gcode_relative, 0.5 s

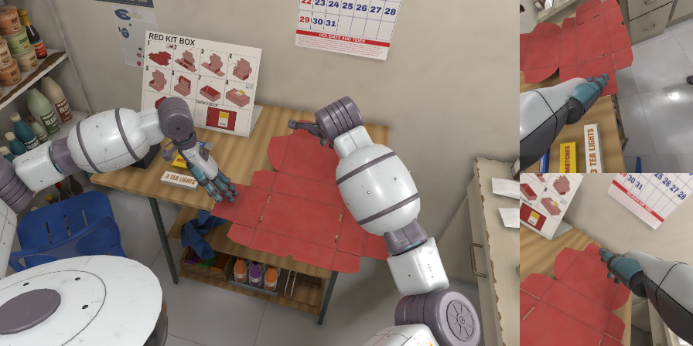R 873 -217 978, 0 0 -100, 100 0 0, 0, tips 80 121 97, 33 101 130, 7 107 138. L 735 139 867, -14 41 -90, -30 85 43, 36, tips 73 -128 92, 38 -178 119, 6 -191 124. Base. Camera 75 -253 1720, 67 18 -72, 28 -96 2

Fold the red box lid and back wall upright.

T1 G91 G1 X53.1 Y24.5 Z-5.2
T1 M100 (thumb) 1.6 -1.1 0.1
T1 M100 (middle) 0.0 -1.0 -0.2
T2 G91 G1 X0.0 Y0.0 Z0.0 A0.0 B0.0 C0.0 S21.2
T2 M100 (middle) -0.1 0.7 1.1
